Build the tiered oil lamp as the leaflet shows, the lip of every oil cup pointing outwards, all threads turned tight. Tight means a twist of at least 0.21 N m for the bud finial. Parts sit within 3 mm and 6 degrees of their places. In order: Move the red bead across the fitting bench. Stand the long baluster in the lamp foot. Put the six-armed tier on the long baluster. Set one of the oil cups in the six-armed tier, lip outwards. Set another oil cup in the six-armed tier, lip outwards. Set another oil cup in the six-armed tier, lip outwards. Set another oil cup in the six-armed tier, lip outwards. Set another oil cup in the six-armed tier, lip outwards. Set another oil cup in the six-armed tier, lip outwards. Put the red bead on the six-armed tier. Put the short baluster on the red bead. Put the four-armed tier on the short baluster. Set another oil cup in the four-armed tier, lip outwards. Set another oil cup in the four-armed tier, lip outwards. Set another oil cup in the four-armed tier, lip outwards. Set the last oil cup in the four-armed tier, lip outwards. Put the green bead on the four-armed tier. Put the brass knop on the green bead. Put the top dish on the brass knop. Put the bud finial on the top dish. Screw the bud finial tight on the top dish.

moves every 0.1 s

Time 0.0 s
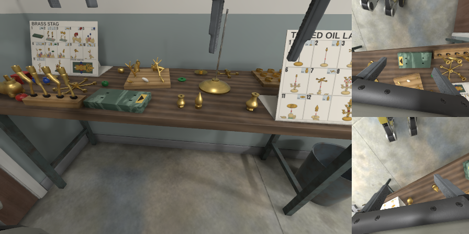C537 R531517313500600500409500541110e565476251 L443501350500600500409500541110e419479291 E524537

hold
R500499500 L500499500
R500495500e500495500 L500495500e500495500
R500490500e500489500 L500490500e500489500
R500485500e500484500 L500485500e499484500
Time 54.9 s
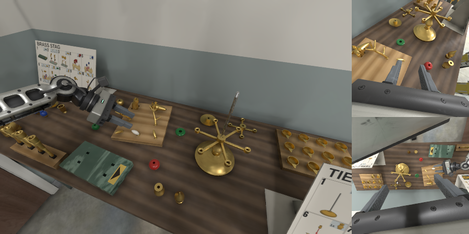C546 R504489297500600500401500513110e555464255 L460597338575566504506500400042e383550274 E508545

R503501504500503501500
R507503511500507503500
R513505520501512506500e517506512 L500500500
R518507528501517508500e525510517
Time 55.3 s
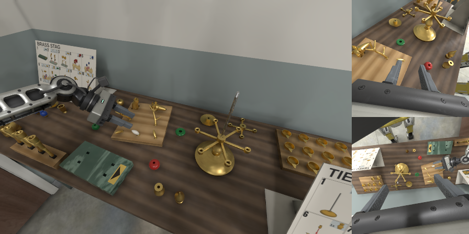C546 R507490302496600501403495523110e558466258 L461597338575566505506500400042e383550274 E508545

R525511535500521509500e530514520
R531517542499526511500e534519521
R537523547498532513500e540525522 L500500500
R544530551497536513500e544530521
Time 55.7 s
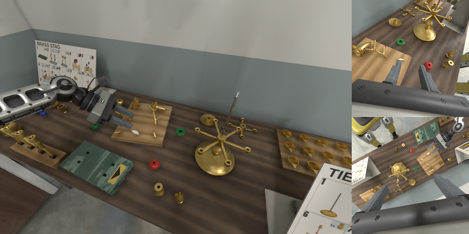C546 R520497319480598504421481559110e573474267 L460597338575566504506500400042e383550274 E508545

R551538553496540513500e546536519
R558546552495543514500e548542515
R565555549494546514500e549547509
R571563544493548512500e548551501
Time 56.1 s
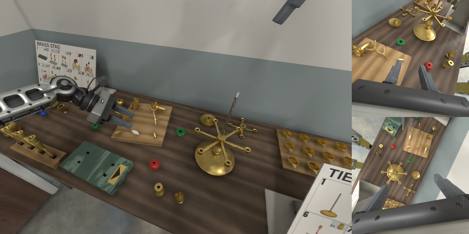C546 R545517342466593514478477595110e594492274 L460597338575566505506500400042e383550274 E508545

R575569536493549511500e545552495
R579573526492549510500e542551487
R582575514492548509500e538548481
R582574503493547507500e534544474
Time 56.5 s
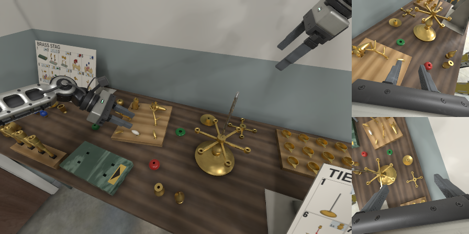C546 R579549354468590528551491586110e612514269 L460597338575566505506500400042e383550274 E508545

R579570493494545505500e529540471
R575564485495541503500e524533468
R569557478496537502500e520526467
R562548474496532501500e516520469
